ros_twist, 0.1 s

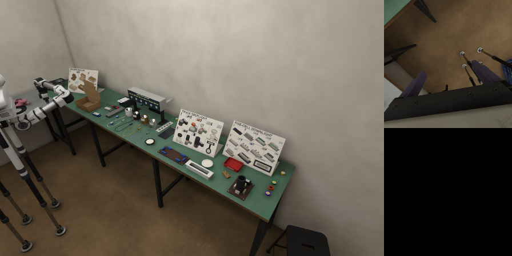R 438 367 252, 0 0 -100, 0 -100 0, 110. Base. Camera 494 -1886 1247, 47 67 -57, 82 -57 0

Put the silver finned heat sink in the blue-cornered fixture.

twist: {linear: {x: 0.000, y: 0.000, z: 0.000}, angular: {x: 0.00, y: 0.00, z: 0.00}}
gripper: {position: 0.110}
cmd_vel: {linear: {x: 0.047, y: -0.005}, angular: {z: -0.02}}
